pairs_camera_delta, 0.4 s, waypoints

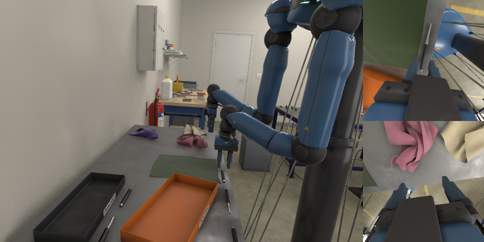R 171 41 1359, -5 97 25, 6 -24 97, 94. L 181 187 983, -6 97 25, 99 8 -7, 30. Base. Camera 469, 5 -97 -24

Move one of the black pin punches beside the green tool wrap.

R: position x=+0 y=+0 z=+0 | L: position x=-2 y=+42 z=+10 rotation rx=-0.1 ry=+0.0 rz=-0.1 | base forward=+0 left=+0 turn_left=+0.0
